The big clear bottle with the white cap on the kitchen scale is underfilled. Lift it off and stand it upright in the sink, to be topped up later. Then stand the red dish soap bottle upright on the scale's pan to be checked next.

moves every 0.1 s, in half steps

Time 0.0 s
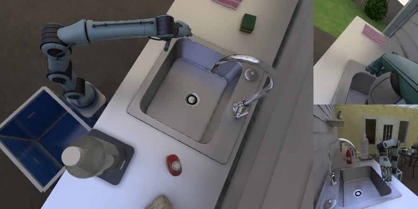C573 R526712403500600500565500576114t518487647i525624648m505625649r485625645l467623622e402663365

hold
R496496495t500503501i500496501m500496500r500496500l500497501
R489490490500502500500t500507501i500493501m500493500r500493500l500495503
R475476474504508498500t500510501i500491500m500490500r500490500l500493504
R460460457507516497500t500505500i500496500m500495500r500495500
R445446440510526493500t500503500i500497500m500495500r500495500l501498501
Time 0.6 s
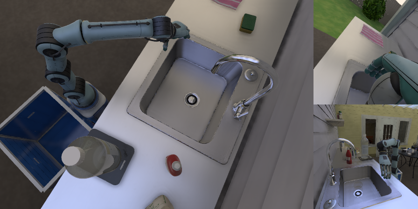C573 R523709400501600502568498574101t518497648i525615649m505615649r485616645l467615626e397661364

R436440431512534492500t499500500i500499500m500499500r500497500l500498501
R430434427515540491500t500507501i500496500m500498500r500497500
R429434425518542491500t500501500i500499500m500498500
R429434425518544491500m500499500
R429436425516544492500t500506500i500496500m500497500
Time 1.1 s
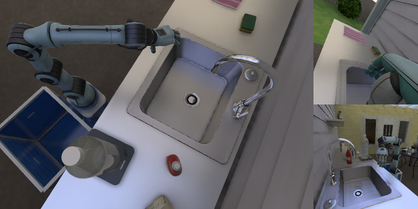C573 R510697386508599511583487554095t518500649i525612649m505613649r485612645l467613627e373659362

R429434425515544491500t500500499i500499500m500499500
R430434427515544491500t500502500i500499500m500499500
R428434428515544491500t500497500i500502500
R428436428515544491500
R427436426515544491500
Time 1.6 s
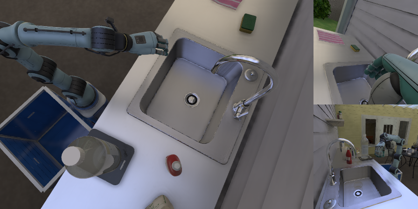C573 R495681370521596520595475519094t518500648i525611649m505611649r485612645l467613627e350660365

R429436425516544492500
R430434427516544492500
R430434427516544492500
R428434428515544491500
R430436427515544491500
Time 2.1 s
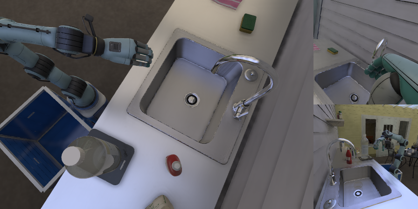C573 R480668354535591524594468484094t518500648i525612649m505611649r485612645l467613627e335664374

R430436427515544491500
R429436430516546492500
R429436430516546492500
R428434428516546492500
R430434427516544492500
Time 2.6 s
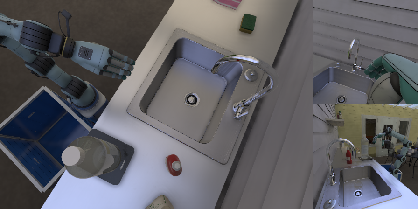C573 R466654339548585522580467451094t518500648i525612649m505611649r485612645l467613627e329668386

R432436426516544492500
R433438423516544492500
R435438422516546492500
R436440420516546492500
R437442417516546492500
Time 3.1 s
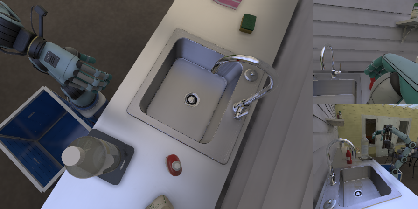C573 R452640323560579515558471424094t518500648i525612649m505611649r485612645l467613627e336669398

R439444414516544492500
R441446413516544492500
R446450408516544492500
R449452407516546492500
R451456401516546492500
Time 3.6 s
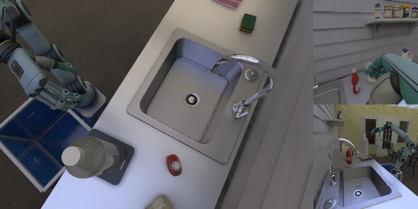C573 R440629304568573504528479406094t518500648i525612649m505611649r485612645l467613627e350666401

R457458399516546492500
R461464394516546492500
R468468391517544490500
R475476386517544490500
R483482380518544491500
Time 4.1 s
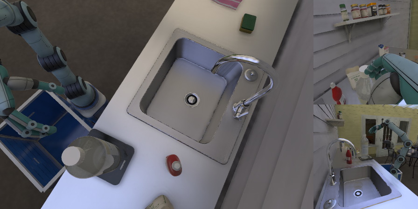C573 R433621281572569490495491401094t518500648i525612649m505611649r485612645l467613627e359661391

R490490381514540493500
R499498385513534494500
R502502406507522497500
R504504429504512498500
R502502457
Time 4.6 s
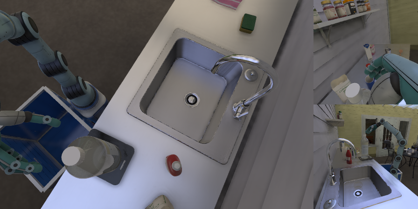C573 R432620260571567481474500403094t518500648i525612649m505611649r485612645l467613627e366658375

hold
hold
R501500497
hold
hold
R504504500i500499500m500498500r500498500l500498501
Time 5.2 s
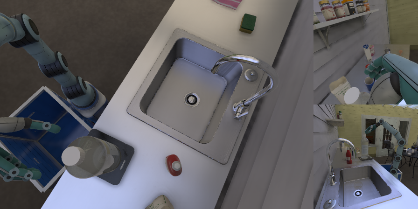C573 R432620257571567480473500404094t518500648i525612649m505611649r485612645l467613627e367658373

R508510498t500503500i500496500m500495500r500495500l501496502
R518520496m500495500r500495500l501496502
R528530493i500496500m500495500r500495500l500497501
R539540493t500503500i500496500m500495500r500495500l500497501
R544546490i500496500m500495500r500495500l500495501
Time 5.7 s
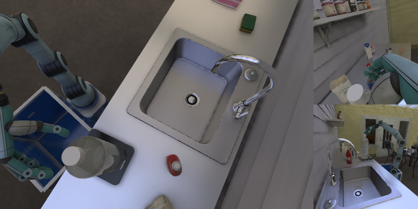C573 R437626256571567480473500404083t518504648i525605649m505603649r485604645l468605630e366658374

R546546489t500503500i500496500m500495500r500495500l500497500
R541542489t500503500i500496500m500495500r500495500l499499499
R531530492i500496500m500495500r500495500l499503498
R520520495t500503500i500496500m500495500r500495500l499504498
Rt500503500i500496500m500495500r500495500l499504498
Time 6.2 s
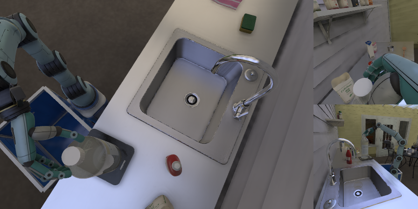C573 R444633254571567480473500404072t518508648i525599649m505595649r485596645l468599632e365658374

Rt500503500i500495500m500495500r500495500l499509498
Rt500504500i500495500m500495500r500495500
R502500499t500504500i500495500m500495500r500495500
Rt500504500i500495500m500495500r500495500
Rt500504500i500495500m500495500r500495500
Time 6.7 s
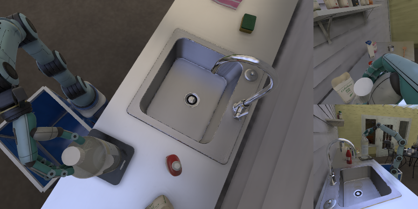C573 R445633254571567480473500404059t518513648i525591649m505588649r485589645l468605630e364658374

Rt500504500i500494500m500495500r500495500
Rt500505500i500494500m499500500r500495500
Rt500505500i500494500m500501500r500495500
Rt500505500i500494500r500495500
Rt500505500i500497500r500495500
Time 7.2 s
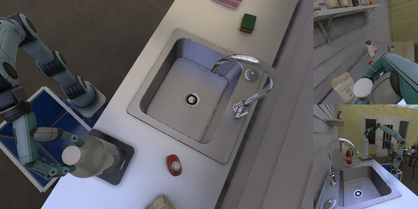C573 R445633254571567480473500404048t518520648i525584650m505587649r485581645l468606630e364658374

Rt500505500i500500499r500495500
Rt500506499i500495499m500498499r500499500
Rt501515497i500489498m500495499l500501500
Rt502525494i500483496m500492498
Rt502527493i499482495m500492498
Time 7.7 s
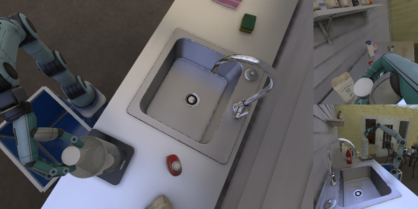C573 R445633254571567480473500404042t518524648i525583649m505585649r485579645l468606630e364658374

Rt502528493i499481495m500491498r500499500l500499500
R498496501t502527493r500498500
R498492501
R501488502r500496499l500499500
R505480506
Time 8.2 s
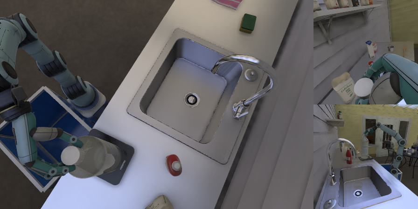C573 R445632254571567480473500404042t517524648i525582649m505585649r485577645l468604630e365658373

R510476513
R517474518
R525474526
R534476535
R543474544
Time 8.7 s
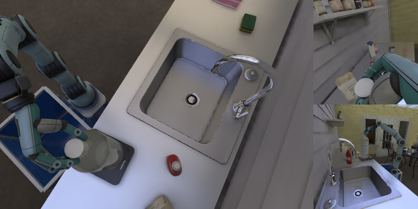C573 R449628258571567480473500404042t517524648i525581649m505585649r485577645l468604630e365658371

R551476551
R559476559
R566476566
R575478575
R583482582
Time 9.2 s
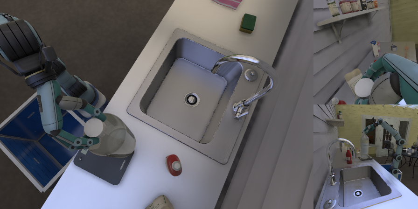C573 R464623272571567479473499404042t517524648i525581649m505585649r485577645l467604630e364658368

R589488591
R593492593503498501500t504528493l500499500
R596496596
R598498595
R597498598
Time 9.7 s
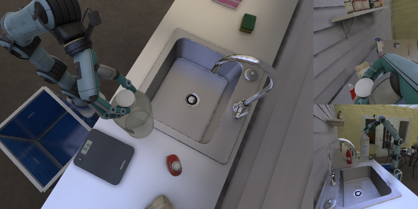C573 R484622293571568480473500404042t518524648i525582649m505585649r485577645l467603630e370657362

R597500598500498500500
R596502596
R593506593
R587514587
R582524581
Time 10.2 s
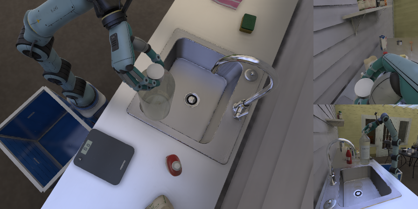C573 R501623311570568480473499404041t519524648i525582649m505585649r485577645l467603630e385658360

R574536571503500501500
R566546564
R557560555501498502500t501528493m501491497r501497499l500499500
R547570548
R538580539
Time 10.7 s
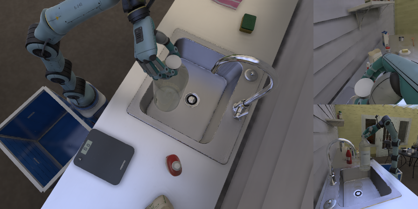C573 R516635325570569480473500404041t518524648i525581649m505584649r485577645l467602630e391659362

R531590532
R523602525
R515610517
R507612510
R503610505501500502500
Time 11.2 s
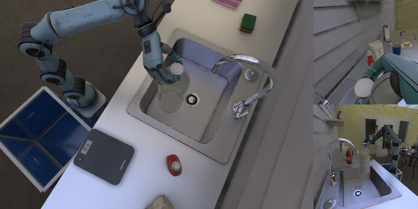C573 R521658330570568480474500404041t518524648i525581649m505584649r485577645l467602630e385659363

R498600501
R498592501
R497580499
R500570500
R498558501
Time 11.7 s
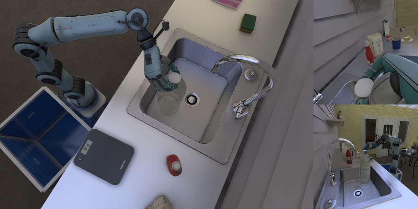C573 R521676330570569481473500404041t518524648i525581649m505584649r485577645l467602630e379659362

R498546501
R498534501
R497522499
R500514500
hold
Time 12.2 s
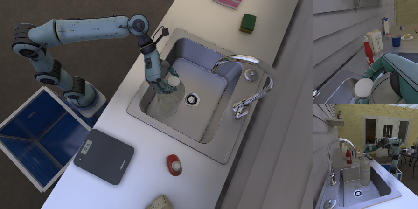C573 R520683330570569481473500404041t518524648i525581649m505584649r485577645l467602630e378660362

R500502500
hold
hold
hold
hold
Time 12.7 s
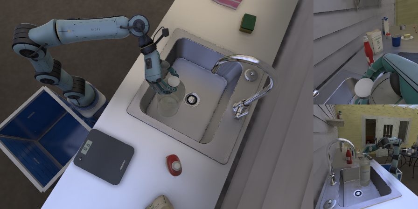C573 R521683330570569481473500404041t518524648i525581649m505584649r485577645l467602630e378660362

hold
R498500501
R498506501
R498510501
R500512500
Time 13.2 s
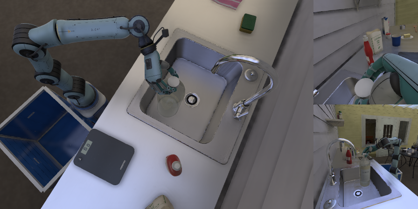C573 R520684330570569481473500404041t518524648i525581649m505584649r485577645l467602630e378660362

R500512500
R500514500
R498514501
R500498500
hold
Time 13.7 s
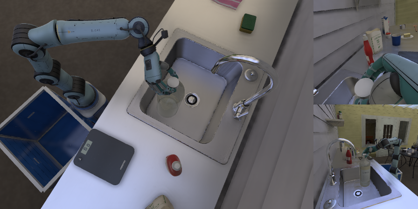C573 R520685330570569481473500404041t518524648i525581649m505584649r486577645l467602630e378660362

hold
hold
hold
hold
Rt502527494i499483496m500492498l500499500
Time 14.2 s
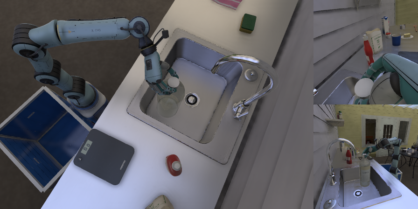C573 R520685330570569481473500404041t518524648i525581649m505584649r486577645l467602630e378660362

R500502500t501513498i499492498m500496499r500498500
Rt500499500i500500499m501500500r500501500l500501500
Ri500501500m500501500
Rl500502500
R500502500t500500499i500501500m500501500r500501500l500502500
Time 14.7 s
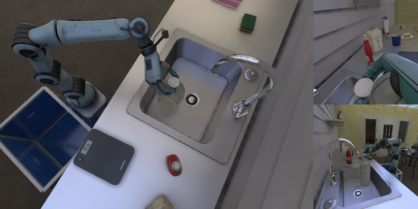C573 R520685330570569481473500404046t518522648i525583650m505586649r485578645l467603630e378660362

Rt500499500i500501500m500501500r500502500
Rt500495500i500506500m500505500r500506500l501502500
R498500501t499493500i500513499m500510499r500513500l501505499
R492494502t500491500i500513500m499513500r500513500l500509497
R484484503t500491500i500512500m499511500r500514500l499510496
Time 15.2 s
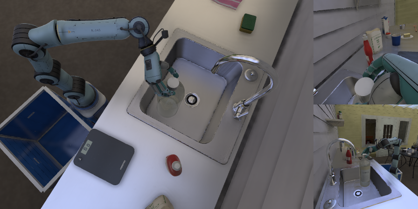C573 R520686330570569481473500404064t518515648i526595649m505596649r485590645l468609629e378660362

R467468505500504500500t500490500i500510500m500509500r500515500l499511495
R450452502500510500500t500490500i499510500m500509500r500515500l500509496
R430440487500520500500t500489500i499510500m500510500r500514500l500507496
R418438468500530500500t500489500i500510500m500511500r500512500
R425452445499534498500i500507500
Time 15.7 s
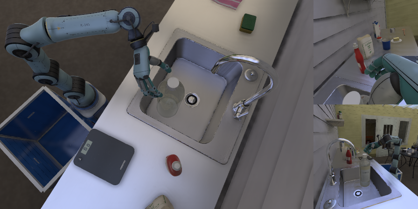C573 R507675327567569472462500408100t518496648i525613649m505614649r485614645l467623622e372659362

R442468424499536498500t500497500
R468490400499540498500l500499501
R489506383500542500500
R509522374498544501500l500500501
R522530373497546499500
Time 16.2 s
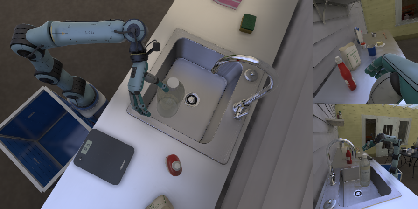C573 R502674304557568454437500422103t518495648i525616649m505616649r485616645l467622623e378659361

R532538372497546499500
R540542373497546499500
R540542375497546499500
R540542379497544499500l499500500
R536538390497538499500l500499500
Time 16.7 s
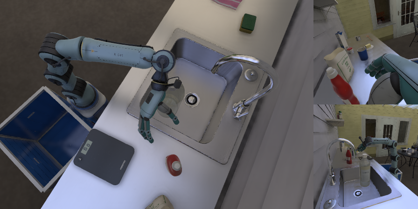C573 R509682277540568438416500446103t518495648i525616649m505616649r485616645l467621624e404664355

R531532406497530499500
R520522431l499500500
R514514454499510498500l499501499
R506508475500504500500
Rl500501500
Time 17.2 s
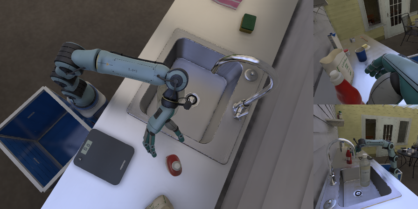C573 R513686265533567434410501456103t518495648i525616649m505616649r485616645l467615626e417669349

hold
Rl500501499
hold
hold
R502504495t500504500i500497500m500496500r500497500l500502499
